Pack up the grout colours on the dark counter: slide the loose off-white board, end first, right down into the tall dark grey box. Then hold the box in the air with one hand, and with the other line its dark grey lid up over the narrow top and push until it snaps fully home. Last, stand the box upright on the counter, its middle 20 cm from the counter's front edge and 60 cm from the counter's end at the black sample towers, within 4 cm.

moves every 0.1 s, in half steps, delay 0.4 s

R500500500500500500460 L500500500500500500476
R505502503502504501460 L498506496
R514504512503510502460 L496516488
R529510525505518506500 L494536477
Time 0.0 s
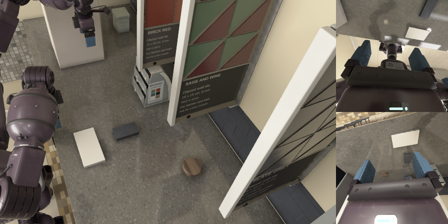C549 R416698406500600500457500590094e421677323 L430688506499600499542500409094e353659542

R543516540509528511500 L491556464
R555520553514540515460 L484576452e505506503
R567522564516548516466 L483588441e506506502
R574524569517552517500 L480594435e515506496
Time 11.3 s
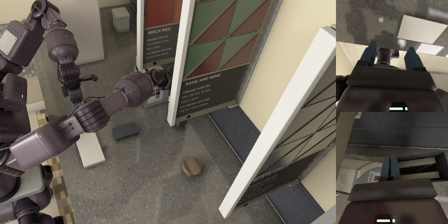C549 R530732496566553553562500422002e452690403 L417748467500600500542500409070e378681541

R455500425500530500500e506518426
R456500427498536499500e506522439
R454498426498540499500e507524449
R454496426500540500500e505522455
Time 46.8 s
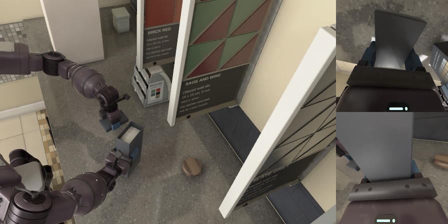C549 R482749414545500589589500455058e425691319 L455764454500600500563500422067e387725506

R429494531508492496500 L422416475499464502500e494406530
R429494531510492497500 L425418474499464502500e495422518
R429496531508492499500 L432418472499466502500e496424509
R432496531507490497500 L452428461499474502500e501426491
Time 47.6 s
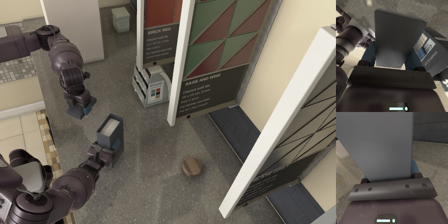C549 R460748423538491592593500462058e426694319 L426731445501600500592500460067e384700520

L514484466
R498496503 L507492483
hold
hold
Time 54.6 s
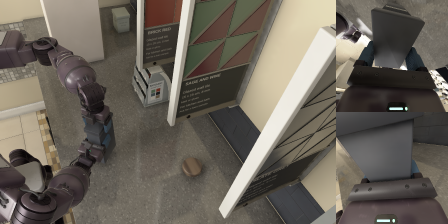C549 R451748427533487593594497466058e427696320 L450731422500600501594500466082e392692487

L500482500
L500466500
L498452499
L498448499
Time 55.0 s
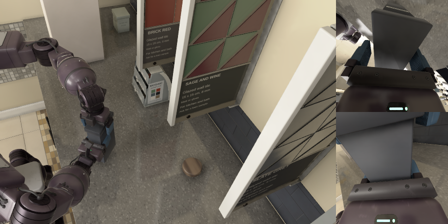C549 R452747427534487593594500466058e427696320 L450732422501600501594500466094e392693487

L498456499
L498472499
L500486500
hold
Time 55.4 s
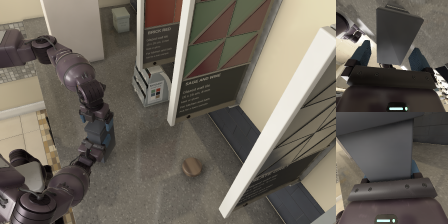C549 R452748427534487593594500466058e427696320 L450725422501600501594499466094e392690486

hold
hold
R504498491 L488498504
R512500476 L474496509
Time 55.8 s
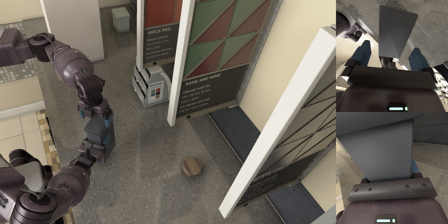C549 R452748427534488593594500466058e427696320 L450720422501600501594500466094e392686485

R523504457 L457494516
R530506443e480486473 L442492520
R534508434e478482472 L432490523
R534506434500500500500 L430488524
R534506434 L430488524
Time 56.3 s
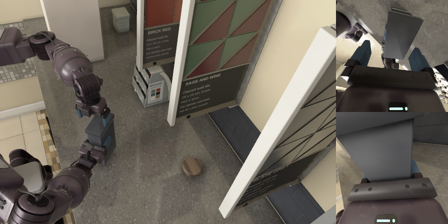C549 R453748424533488593594500466058e426696319 L446720423501600501594499466094e391686488

R534506434499500502500 L433488522e482474551
R531510439 L449492518e482472539
R527510448 L464492514
R517518465 L481498506
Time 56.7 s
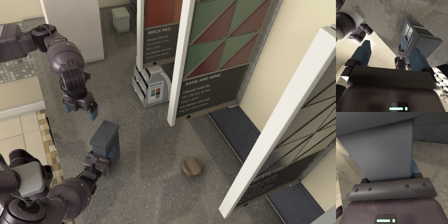C549 R460750412533488593594500466058e422693313 L433718428501600501594499466094e390685500

R511522481 L493498503
R503520495
R500516500
R499510502
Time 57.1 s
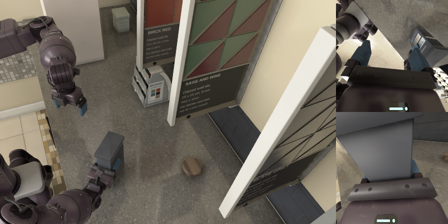C549 R465752400533489594594500466058e418692310 L424716431501600501594499466094e387681508

hold
R500502500
hold
R500502500498500499500
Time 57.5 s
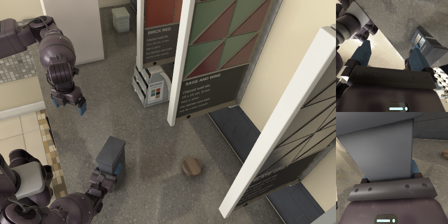C549 R466756398534488594594500466058e419694310 L424716431501600501594500466094e387681508

hold
hold
R500498500500500500500
hold
L500500500
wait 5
R500500500500500500536
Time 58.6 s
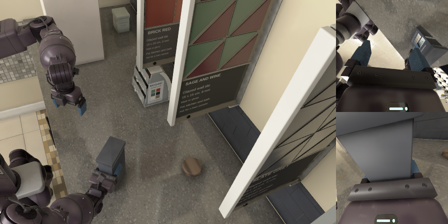C549 R466756398533488593594501466058e419695311 L424716431501600501594500466094e387681508

hold
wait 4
R498500499
R495500489498500499500
R490500473
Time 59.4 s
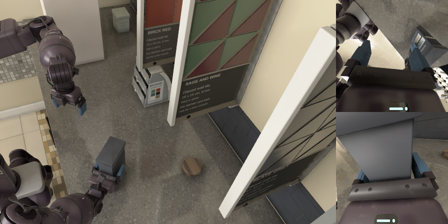C549 R466756398533488593594501466092e419695310 L424716431501600501594500466094e387681508

R482498449
R476492430
R471484416
R469478415
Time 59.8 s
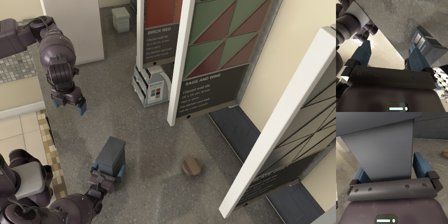C549 R466756397533489594594500466094e419694310 L424716431501600501594500466094e387681508

R471474423500500500500
R479476439
R488486465
hold
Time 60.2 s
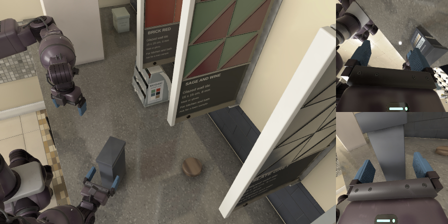C549 R461754383534489594594500466094e411691303 L424716431501600501594500466094e387681508

hold
hold
hold
hold
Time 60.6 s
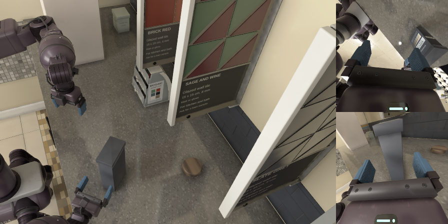C549 R457751373534489594594500466094e402686297 L423716431501600501594500466094e387681508

hold
hold
hold
hold
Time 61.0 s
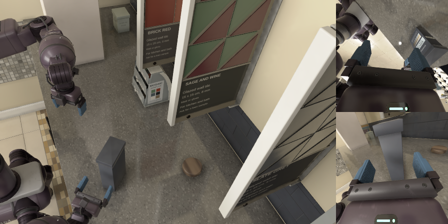C549 R457751373534489594594500466094e402686297 L423716431501600501594500466094e387681508

hold
hold
hold
hold
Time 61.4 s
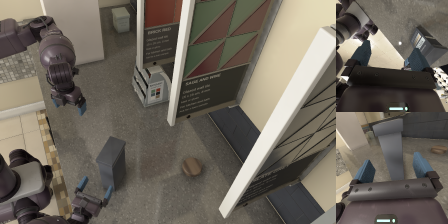C549 R457751373534489594594500466094e402686297 L424716431501600501594500466094e387681508

done
